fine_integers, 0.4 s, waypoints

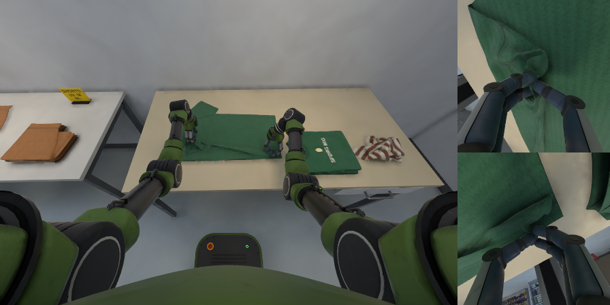R 588 -247 838, -41 0 -91, -47 -85 22, 0, tips 0 -6 141, 12 7 143, -12 7 144. L 671 212 843, -37 -1 -93, 90 -27 -35, 0, tips 0 6 142, 12 -6 144, -12 -5 143. Base. Head 0 57. Camera 106 0 1606, 54 0 -84, 0 -100 0
58814,-24694,83770,28535,-7971,-6136,0,0,-552,14109,1152,726,14341,-1152,732,14385,67128,21193,84340,-22978,-17454,4431,0,0,596,14165,1151,-629,14365,-1152,-455,14345,0,0,0,13,10018

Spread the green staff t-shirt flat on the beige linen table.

55952,-24297,84818,29193,-7680,-4743,0,0,1421,12902,1151,-916,13525,-1152,-935,13556,65830,21172,86280,-22918,-17412,4540,0,0,-1430,12945,1151,1008,13521,-1152,1068,13534,20,47,1,-12,10033
